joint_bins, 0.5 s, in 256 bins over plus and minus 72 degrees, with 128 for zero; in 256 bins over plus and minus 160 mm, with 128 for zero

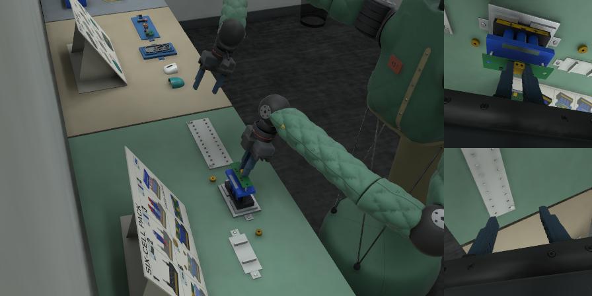R joints 112 65 -111 125 -107 74 -20, 706 -332 960, 41 -6 -91, 90 -12 42, 64. L joints 76 34 -77 114 61 -91 68, 755 29 902, 37 -5 -93, 13 99 0, 15. Torso joints 576. Base. Camera 1331 959 1886, -36 -68 -64, -89 46 2

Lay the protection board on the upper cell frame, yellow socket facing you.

128 128 128 128 128 128 128 149 127 128 128 127 127 129 128 0 128 128 128 128
